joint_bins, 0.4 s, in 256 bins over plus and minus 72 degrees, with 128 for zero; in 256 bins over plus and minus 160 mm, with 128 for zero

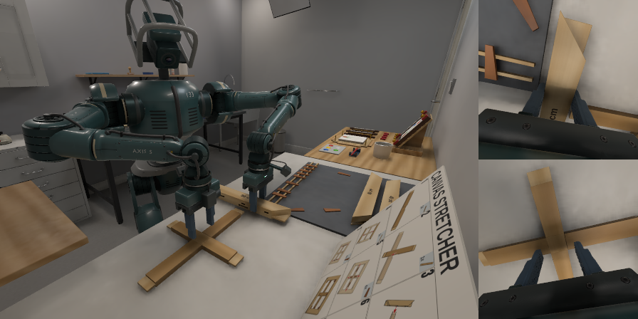R joints 88 25 -96 90 88 -83 -135, 484 -78 51, 1 1 -100, -35 94 0, 56. L joints 99 33 -114 101 93 -70 86, 452 136 29, 0 1 -100, 35 -94 -1, 43. Torso joints 312. Base. Camera 944 -266 422, -78 52 -35, 56 83 0

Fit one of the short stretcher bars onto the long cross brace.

128 128 128 128 128 128 128 130 128 128 128 128 128 129 128 78 128 128 128 128
